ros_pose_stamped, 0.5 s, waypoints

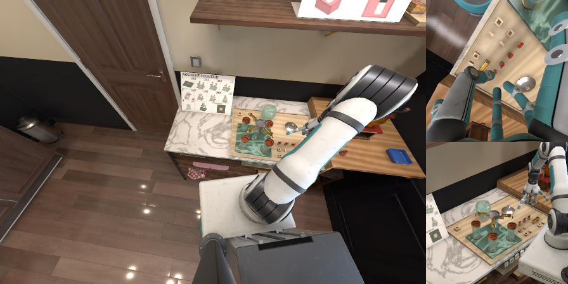R 405 -455 1051, 1 2 -100, 87 -50 0, 25, tips 0 -20 146, 112 -36 129, 12 17 146, -12 17 147, -112 -36 129. Base. Camera 8 176 1792, 50 -6 -86, -13 -99 0
pose: {position: {x: 0.4049, y: -0.4549, z: 1.0507}, orientation: {x: -0.866, y: -0.500, z: -0.007, w: 0.005}}
gripper: {position: 0.0250}
thumb: {thumb_x: 0.0000, thumb_y: -0.0203, thumb_z: 0.1462}
index: {index_x: 0.1124, index_y: -0.0364, index_z: 0.1290}
middle: {middle_x: 0.0121, middle_y: 0.0165, middle_z: 0.1465}
ring: {ring_x: -0.0121, ring_y: 0.0169, ring_z: 0.1466}
little: {little_x: -0.1125, little_y: -0.0364, little_z: 0.1291}
base: {forward: 0.0000, left: 0.0000, turn_left: 0.000}

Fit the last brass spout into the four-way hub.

pose: {position: {x: 0.3767, y: -0.5003, z: 0.9528}, orientation: {x: -0.807, y: -0.591, z: -0.001, w: 0.000}}
gripper: {position: 0.0254}
thumb: {thumb_x: 0.0000, thumb_y: -0.0210, thumb_z: 0.1461}
index: {index_x: 0.1123, index_y: -0.0367, index_z: 0.1289}
middle: {middle_x: 0.0127, middle_y: 0.0163, middle_z: 0.1464}
ring: {ring_x: -0.0125, ring_y: 0.0167, ring_z: 0.1458}
little: {little_x: -0.1119, little_y: -0.0366, little_z: 0.1295}
base: {forward: 0.0000, left: -0.0001, turn_left: 0.000}
